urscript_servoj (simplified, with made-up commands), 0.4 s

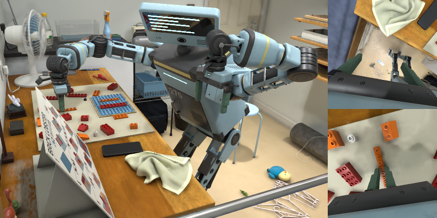R joints 135 33 -108 71 -75 86 -131, 621 -257 28, 0 0 -100, -23 -97 0, 16. L joints 37 121 22 116 131 -100 34, 333 385 227, 0 0 -100, 0 -100 0, 110. Torso joints 379. Base. Camera 1057 1035 645, -57 -71 -42, -79 61 5
right: servoj([2.3516, 0.5815, -1.8823, 1.2464, -1.3052, 1.5005, -2.2939])
right: rq_move(219)
left: servoj([0.6444, 2.1108, 0.3782, 2.0246, 2.2931, -1.7447, 0.5885])
left: rq_move(0)
set_torso([0.379])
set_base([0.000, 0.000, 0.0000])

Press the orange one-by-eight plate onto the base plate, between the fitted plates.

right: servoj([2.3523, 0.5800, -1.8824, 1.2464, -1.3059, 1.5012, -2.2919])
right: rq_move(255)
